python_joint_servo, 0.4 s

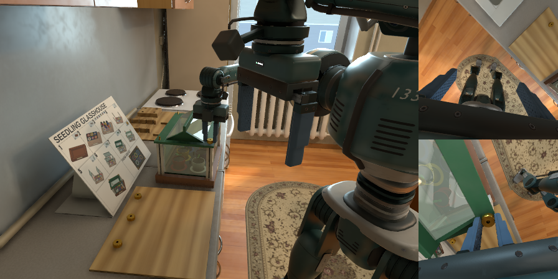R joints 103 106 -104 129 -94 91 157, 270 -430 196, 0 0 -100, -73 68 0, 24. L joints 126 21 -96 90 -57 97 -111, 413 53 430, 0 0 -100, 0 -100 0, 110. Torso joints 494. Base. Camera 645 347 596, -39 -82 -42, -91 42 2
right.servo_j([1.790, 1.843, -1.809, 2.251, -1.633, 1.588, 2.734])
right.gripper.move(0.024)
left.servo_j([2.197, 0.374, -1.682, 1.573, -0.989, 1.692, -1.938])
left.gripper.move(0.110)
torso.move(0.494)
base.move(0.000, 0.000, 0.000)

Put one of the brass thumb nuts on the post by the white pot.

right.servo_j([1.854, 1.848, -1.873, 2.251, -1.648, 1.598, 2.955])
right.gripper.move(0.035)
left.servo_j([2.194, 0.376, -1.684, 1.578, -0.991, 1.688, -1.936])
torso.move(0.496)
